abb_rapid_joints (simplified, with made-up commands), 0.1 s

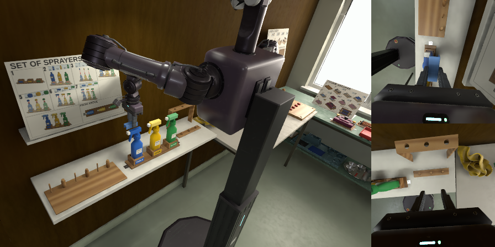R joints 103 71 -124 121 -62 -15 137, 413 -300 1052, 18 0 -98, -1 -100 0, 40. L joints 105 40 -125 107 -63 4 -116, 452 194 1058, 0 0 -100, 100 0 0, 24. Torso joints 919. Base. Camera -351 731 1691, 55 -65 -53, -70 -70 13
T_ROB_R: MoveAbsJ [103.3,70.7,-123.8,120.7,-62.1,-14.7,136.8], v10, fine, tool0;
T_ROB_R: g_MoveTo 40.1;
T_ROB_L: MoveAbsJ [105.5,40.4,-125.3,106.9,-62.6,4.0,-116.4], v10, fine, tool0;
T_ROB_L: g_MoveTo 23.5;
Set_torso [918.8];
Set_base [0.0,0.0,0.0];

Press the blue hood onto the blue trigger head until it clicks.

T_ROB_L: MoveAbsJ [105.5,40.5,-125.3,106.9,-62.6,4.0,-116.5], v10, fine, tool0;
T_ROB_L: g_MoveTo 0.2;
Set_base [-0.1,0.0,0.0];
